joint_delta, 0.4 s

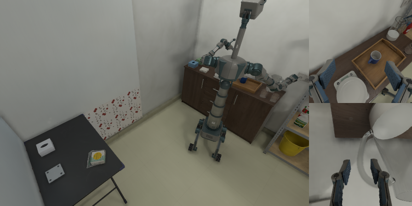R joints 22 47 14 60 59 -63 -26, 544 -665 149, 66 3 -75, 11 98 14, 42. L joints 61 17 -32 92 -115 78 -12, 613 7 433, 42 -71 -57, -86 -51 -1, 96. Torso joints 474. Base. Camera -1715 7 1310, 68 35 -64, 44 -90 -2

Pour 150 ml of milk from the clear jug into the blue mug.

R575472461390486546445500 B500500500
